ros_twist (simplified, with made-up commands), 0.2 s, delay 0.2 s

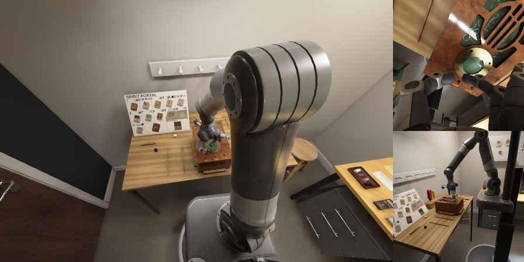R 427 39 169, -9 -9 -99, 55 -83 2, 14, tips 0 -20 158, 30 122 159, 0 17 161, -30 124 157. Base. Head -5 50. Camera 16 149 822, 63 -6 -77, -9 -100 0

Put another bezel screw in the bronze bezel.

twist: {linear: {x: 0.000, y: 0.000, z: 0.000}, angular: {x: 0.00, y: 0.00, z: 0.00}}
gripper: {position: 0.014}
thumb: {thumb_x: 0.000, thumb_y: 0.000, thumb_z: 0.000}
index: {index_x: 0.000, index_y: 0.000, index_z: 0.000}
middle: {middle_x: 0.000, middle_y: 0.000, middle_z: 0.000}
ring: {ring_x: 0.000, ring_y: 0.000, ring_z: 0.000}
cmd_vel: {linear: {x: 0.000, y: 0.000}, angular: {z: 0.00}}
head: {pan: 0.00, tilt: 0.00}
